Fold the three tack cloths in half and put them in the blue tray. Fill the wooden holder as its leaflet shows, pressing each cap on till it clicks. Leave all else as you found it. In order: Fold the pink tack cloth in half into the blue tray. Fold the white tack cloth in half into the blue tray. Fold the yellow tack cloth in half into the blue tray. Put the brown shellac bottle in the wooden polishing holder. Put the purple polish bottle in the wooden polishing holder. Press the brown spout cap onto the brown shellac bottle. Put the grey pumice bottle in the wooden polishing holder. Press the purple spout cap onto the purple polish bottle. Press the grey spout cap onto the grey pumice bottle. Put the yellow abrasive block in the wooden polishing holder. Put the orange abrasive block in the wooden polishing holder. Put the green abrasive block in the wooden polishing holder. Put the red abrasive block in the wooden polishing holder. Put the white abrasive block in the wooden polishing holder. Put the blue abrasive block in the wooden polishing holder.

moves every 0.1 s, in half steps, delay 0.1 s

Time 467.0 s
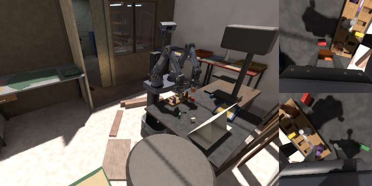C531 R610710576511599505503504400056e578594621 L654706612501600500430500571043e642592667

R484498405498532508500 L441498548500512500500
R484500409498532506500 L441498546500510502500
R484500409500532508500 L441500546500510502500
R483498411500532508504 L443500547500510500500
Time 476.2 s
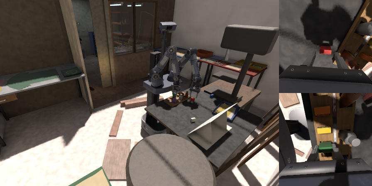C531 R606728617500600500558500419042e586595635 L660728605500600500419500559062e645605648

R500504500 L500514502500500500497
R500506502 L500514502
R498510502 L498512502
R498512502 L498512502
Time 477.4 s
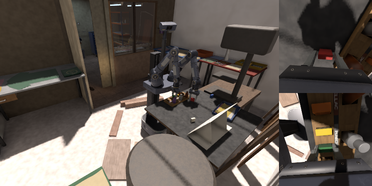C531 R606734617500600500558500419042e592599631 L660736606500600500419500559059e647610643

hold
R500500502500500500511 L498500502500500500479
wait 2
L500498502
hold
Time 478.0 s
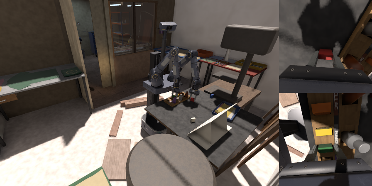C531 R606734617500600500558500419053e592600631 L660736606500600500419500559043e647610643

hold
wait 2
R498474500
R498448500e460468538
R498434502e447462545
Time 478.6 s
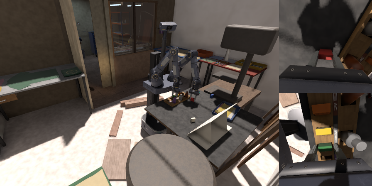C531 R606729616500600500558500419053e588596634 L660736606500600501419500559043e647610643

R498434502e443466543
R500432500e438470538
R500430494500504500500e438474532
R505442476500514500500e459482515
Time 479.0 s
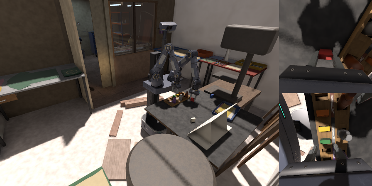C531 R606717616500600500558500419053e578591641 L660736606500600500419500559043e647610643

R511460457500524500500e486494499 L500496500
R513480445500530500500e513504489 L500484500
R514492439500532500503 L500466500
R512500439498534498500 L498456502
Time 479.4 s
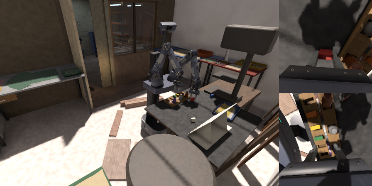C531 R609709607500600501543501410053e573589642 L660734605500600500419500559043e647609644

R514500437498536498500 L498454502
R514500433498536498500 L498450502
R516500431500536500500 L500448502
R514500431500538500500e540524474 L498444502
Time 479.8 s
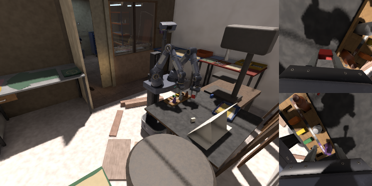C531 R612709593501600500518500402056e580592636 L660724606500600500419500559043e646603650

R516498431498538498500e540526476 L498442502
R516498429498538498500e538526472 L496440504
R517498427498538498500e538528466 L493442510500502500500
R517500425498540498500 L487452523500506500500
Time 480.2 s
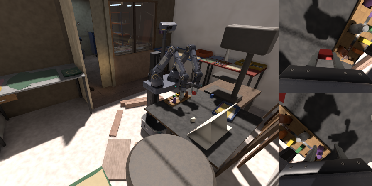C531 R616709578502600499490499400056e588597631 L659712606500600500420500559043e644598657

R517498425498540498500 L480464539500510500500
R515498427500540498500 L473480548500512500500
R517498427500540498503 L467492554500514500500e487480541
R517500427498538500500 L466500558500514500500
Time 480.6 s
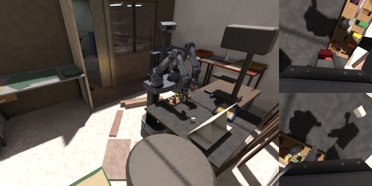C531 R620709560502600498459500409056e596605621 L654706615500600500425500566043e642591669

R517498427498540500500 L466500558500516500500
R514498429498538498500e527544460 L468498558502516500500
R516498429498538498500e525546457 L466498558502514500500
R514500431498538498500e521546455 L466498556500514500500
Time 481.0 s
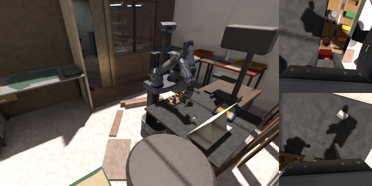C531 R623709544502600497435499424059e602614613 L647706627500600500433500574043e641588678

R514500431498538498500e515548453 L468500556500514500500
R514498433498536498500e511550451 L469504554500514500500
R514498435500534498500e507550452 L473512548502512500500
R514500437500534498500 L480528533500508500500
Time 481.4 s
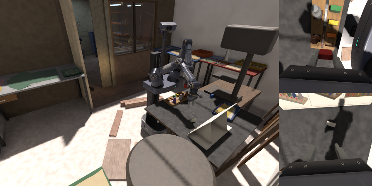C531 R627709530502600496417499444059e604624603 L641707638500600500440500580043e640586686

R514504437498534498500 L489544519500504500500
R514512439498532498500 L494552508
R511522447498530498503 L498552504
R506542464500520500500 L500548502
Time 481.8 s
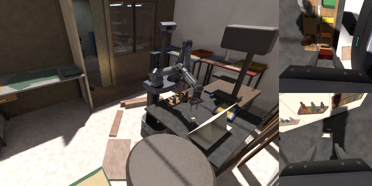C531 R630712517501600496406500465059e604636592 L640717640500600500442500581043e639588675

R503558480500510500500 L498546502
R502566494498504498500 L498542502
R500558500498502498503 L500536502
R500536502 L500522502
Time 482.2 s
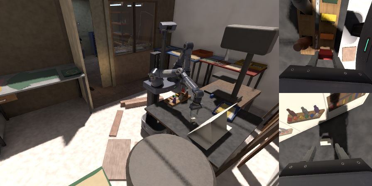C531 R630724514502600495405500470062e604643588 L640726641500600500442500581043e639592666

hold
hold
hold
hold
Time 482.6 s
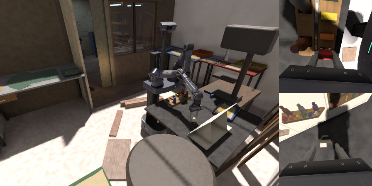C531 R630727514502600495404500470062e604645588 L640728641500600500442500581043e639594662

hold
R498504502 L498500500
R498510502500500500497 L498502500
R498514502 L498504500
R500514502 L500504502
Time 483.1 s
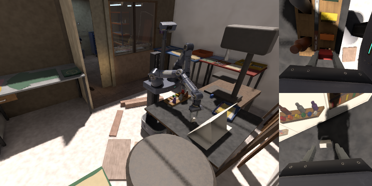C531 R630728514502600495404500470062e604645588 L640728640500600500442500581043e639594662

R500514502 L500506502
R498512502 L498510502
R498512502 L498512502
R498512502 L500512502
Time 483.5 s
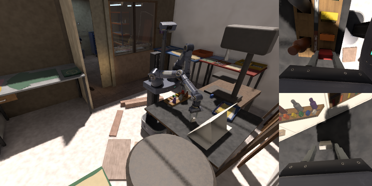C531 R630731514502600495404500470059e604647587 L639730640500600500442500581043e639595660

R498512502 L500512502
R500512502 L500512502
R500514502500500500497 L500512502
R500512502 L500510500
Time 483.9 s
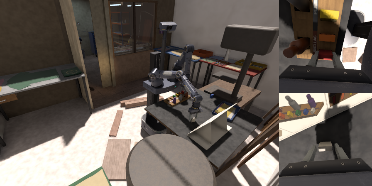C531 R630735514502600496404500470059e604649586 L640733640500600500442500581043e639598655

R498506502 L498506502
L498502502
hold
hold
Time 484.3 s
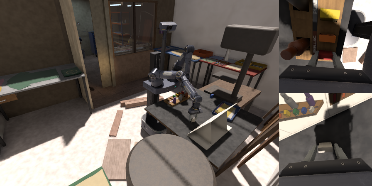C531 R630736514502600496404500470056e605650586 L639734640500600500442500581043e639598654

hold
hold
R500498502500500500481 L500500502500500500511
hold
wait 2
